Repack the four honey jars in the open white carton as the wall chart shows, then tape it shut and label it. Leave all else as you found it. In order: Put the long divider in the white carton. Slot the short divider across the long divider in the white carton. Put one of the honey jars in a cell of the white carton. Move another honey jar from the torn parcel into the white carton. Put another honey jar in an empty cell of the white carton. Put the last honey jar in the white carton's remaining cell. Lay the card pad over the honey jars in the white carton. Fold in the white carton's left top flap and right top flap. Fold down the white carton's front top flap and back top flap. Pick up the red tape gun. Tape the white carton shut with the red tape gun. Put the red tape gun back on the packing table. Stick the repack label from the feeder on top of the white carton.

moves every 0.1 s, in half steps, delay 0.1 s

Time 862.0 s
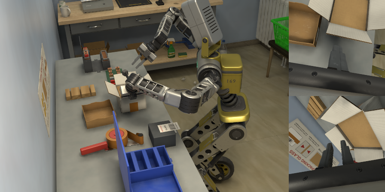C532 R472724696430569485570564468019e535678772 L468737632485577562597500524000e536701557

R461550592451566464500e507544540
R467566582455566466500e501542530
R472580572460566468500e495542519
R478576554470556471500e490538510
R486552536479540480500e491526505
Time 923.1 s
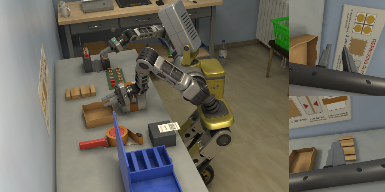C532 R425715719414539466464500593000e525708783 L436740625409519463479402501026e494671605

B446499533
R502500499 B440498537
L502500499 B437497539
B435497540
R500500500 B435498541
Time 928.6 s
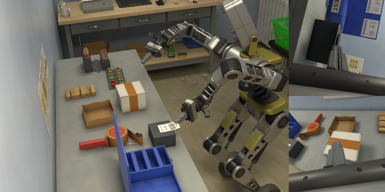C532 R484718689434551445437501577000e558703780 L524755596428519433480402493000e588685599

R424550500534514450500 L510458510
R433542500530514457500 L519454517
R439536503528514461500e447474381 L522450522504500502500
R448532502525514467500 L514452524515498510500
R459524501523512475500 L506458526529498518500
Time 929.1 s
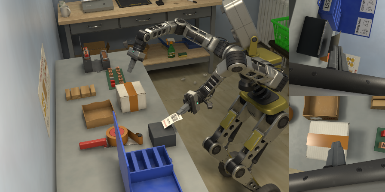C532 R464731690460588473448503586000e541689751 L528744600428520434481402492000e593676599

R476514502513506486500 L493468527545498529500
L480476525559498538500
L473478525565498541500
L471480526568496541500
L471482526569496539500
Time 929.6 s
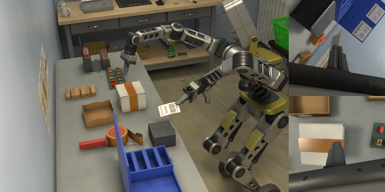C532 R459734690470594484453500588000e536691736 L525735607422527443508415449000e598676591

L471482526570496538500
L473480525571494535500
L473480525574494531500
L473480525574492528500
L474482527573492527500
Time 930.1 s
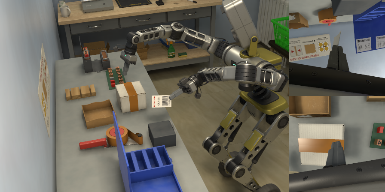C532 R459734690470594484453500588000e536690736 L517729615414533460535481408000e599686579

L472486528574490524500
L470488529575490521500
L470492529576490519500
L470496529576488516500
L470498529579488512500
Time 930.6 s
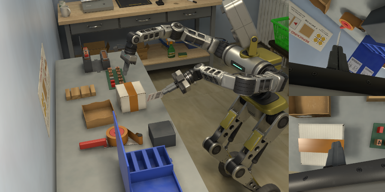C532 R459734690470594484453500588000e536690736 L509726622410537476541546421000e597696575

L470500531578488510500
L470502529577486509500
L470502531577486506500
L470500531578486503500
L470500531578486499500
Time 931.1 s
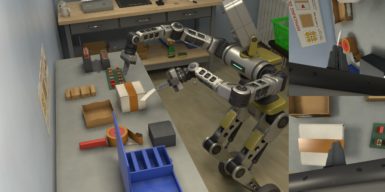C532 R459734690470594484453500588000e536690736 L501726630409541493542589481000e593710576

L471500530577484497500
L471500530578484494500
L470500529577484492500
L470502529577484490500
L471502530576484488500
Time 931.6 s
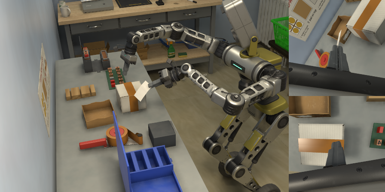C532 R459734690470594484453500588000e536690736 L493726639411543512542574552000e589723581

L471504530574484485500
L471506530574484480500
L471506530575484477500
L473506529574484476500
L473508529572484472500
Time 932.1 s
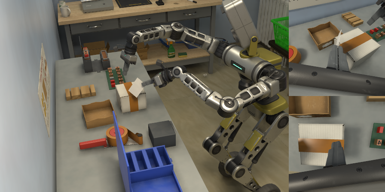C532 R459734690470594484453500588000e536690736 L484727648415543531536503593000e584734594

L473510529570484469500
L473510529569484467500
L472510528568484465500
L472508528567484464500
L475506528563484461500
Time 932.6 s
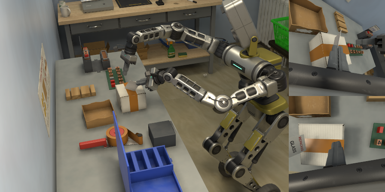C532 R459734690470594484453500588000e536690736 L477730655422542547515441579000e580736605

L477506525556486465500
L485504518540490474500
L490504510526494485500
L496500505512498493500
hold
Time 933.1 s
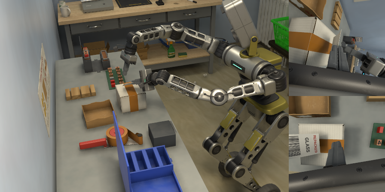C532 R459734690470594484453500588000e536690736 L472731661428539558487411544000e578732614

hold
hold
B502500499
B511500491
B522500481
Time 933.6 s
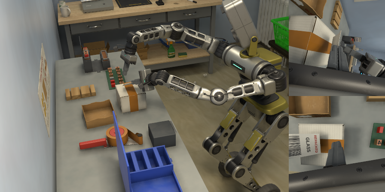C532 R458734690470594484453500588000e536690736 L471731661429539558486411543000e577732614

B528499476
R498502501 L497502502 B522499481
L500498500
hold
hold
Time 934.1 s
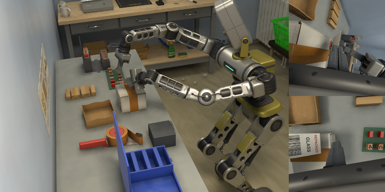C532 R449735698469594486459500591000e530690739 L460732668433540563489411544000e564732615

hold
hold
hold
L507520496500498500500
R501502497 L512538493
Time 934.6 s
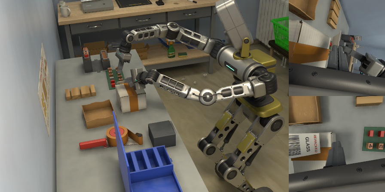C532 R450734697469594486458500591000e531690739 L461731667432539562489411544000e565732615

R503506482 L509544495
R505510465 L502540499
R507518445 L500538500
R509528437 L500536500
R508540454 L500524500
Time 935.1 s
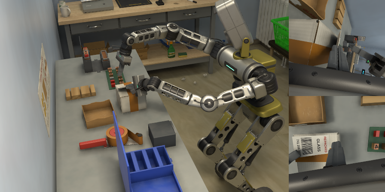C532 R451737690469594486458500591000e530691735 L463742666432539562488411544000e567740612

R504544479 L500514500
R501542495e497510502 L500506500
R499536498e497510502
R500526500e497508502
R501516502
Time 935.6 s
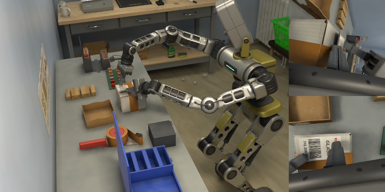C532 R452747683469594486458500591000e528694733 L463746666432539562488411544000e567742612

R500506500
hold
L500502500
hold
hold
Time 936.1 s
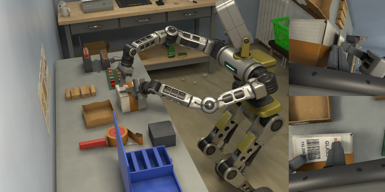C532 R452749683469594486458500591000e528695733 L463746666432539562488411544000e567742613

hold
hold
hold
L501502502500500500500
hold
hold
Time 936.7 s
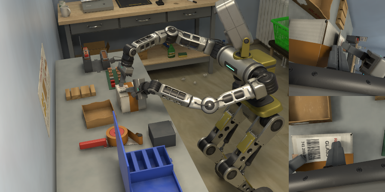C532 R452749683469594486458500591000e528695733 L463746666431539561488411544000e568742612

hold
L500500500500500500512
hold
hold
hold
L503502498
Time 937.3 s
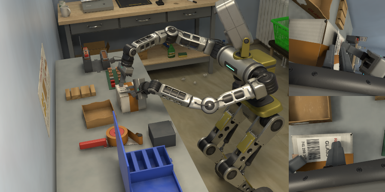C532 R452749683469594486458500591000e528695733 L463746666431539561489411544012e568742612

L506500494
L510496485
L515492478
L514490476
L508494477
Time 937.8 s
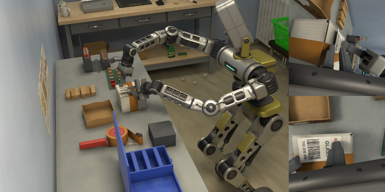C532 R452749683469594486458500591000e528695733 L465745664431539561488411544012e569745609

L496500481
L482510489
R501506497 L480514493
R504506491 L489514497
R510508481 L496512498
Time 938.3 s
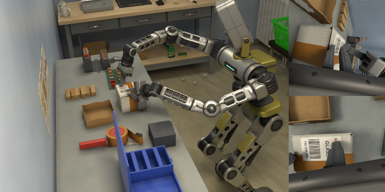C532 R452749683469594486459500591000e528695733 L464746659432539562488411544012e569744608

R513510467 L497512499
R516510456
R519512450
R522512446
R519514450e500494472
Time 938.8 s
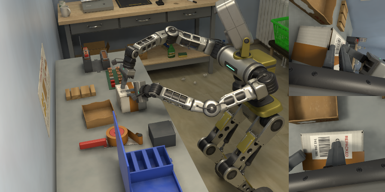C532 R456749675468594486459499591000e528694729 L464746659431538562489411544012e569744608

R516514456
R513516467
R509516479 L499506498
L502496496
R504510491 L509480488
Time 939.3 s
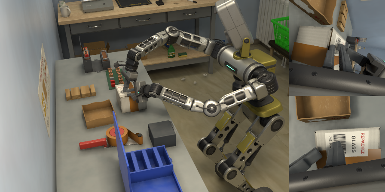C532 R459749668468594486459499591000e528692725 L464746659431539562489411544012e569744608

R503502494 L515460475
R500496488 L524448461
R496492481 L531446445
R494494478 L535448436
R494506482 L533450437e511496459
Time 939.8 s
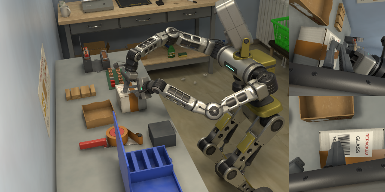C532 R459748665469594486458500591000e528693723 L469735650431539561488411544012e570744599

R497514490 L526458450
R498514497 L518474467
R499514498 L510486481
L502496492
hold
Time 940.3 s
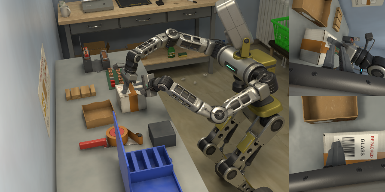C532 R458749663469594486458500591000e527694720 L476725638431539561488411544012e573742591

hold
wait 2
L496502500
hold
L497502499
hold
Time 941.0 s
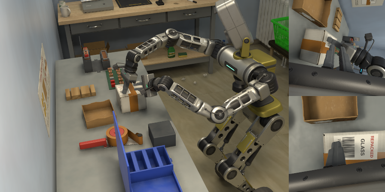C532 R458749663469594486458500591000e527694720 L476726638431539561489411544012e573742591

hold
R499502498 L501500497500500500540
R499488503500500500540 L503494494500500500540
R500462516500500500540 L509486488500500500540
R503438533500500500540 L517480485500500500518
R504430546500500500531e515466533 L518480483
R503432554e518466538 L518480483
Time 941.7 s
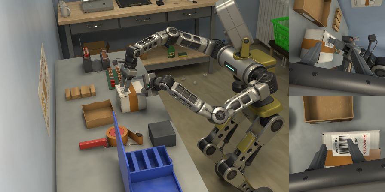C532 R458741666469594486458500591049e528691723 L478723636431539561488411544070e573742589

R504434555e515474538 L514484487
R504440551e515480533 L508492493
R502456538e512484521
R500474523
R500490512 L500500500
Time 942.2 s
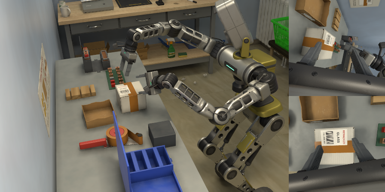C532 R459725680469594486458500591070e532684732 L481720633431539561488411544070e574741586

hold
hold
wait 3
L502500499
hold
L500500500
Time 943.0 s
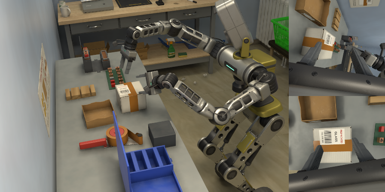C532 R459723681469594486458500591070e533683732 L481719633432539561488411544070e575741586

hold
hold
hold
hold
hold
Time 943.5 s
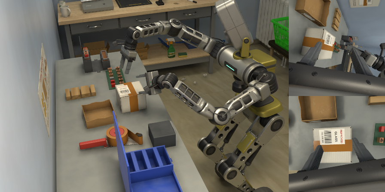C532 R459723681469594486458500591070e533683732 L481719633431539561488411544070e574741586

hold
hold
hold
hold
hold
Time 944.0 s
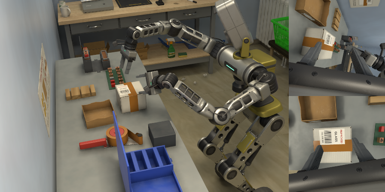C532 R459723681469594486458500591070e533683732 L481719633431539561488411544070e574741586

done
